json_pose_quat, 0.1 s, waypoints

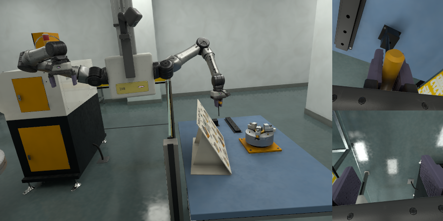R 364 -325 463, 0 0 -100, 0 -100 0, 94. L 84 580 165, 0 0 -100, 16 -99 0, 17. Base. Camera 1543 86 628, -95 8 -30, 11 99 -9
{"right": {"position": [0.364, -0.325, 0.463], "rotation": [0.000, 1.000, 0.000, 0.000], "gripper": 0.094}, "left": {"position": [0.084, 0.580, 0.165], "rotation": [0.001, 0.997, 0.082, -0.002], "gripper": 0.017}, "base": [0.000, 0.000, 0.000]}

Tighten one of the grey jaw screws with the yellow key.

{"right": {"position": [0.365, -0.324, 0.464]}, "left": {"position": [0.138, 0.614, 0.175], "rotation": [0.002, 0.948, 0.317, -0.002], "gripper": 0.000}, "base": [0.000, 0.000, 0.001]}
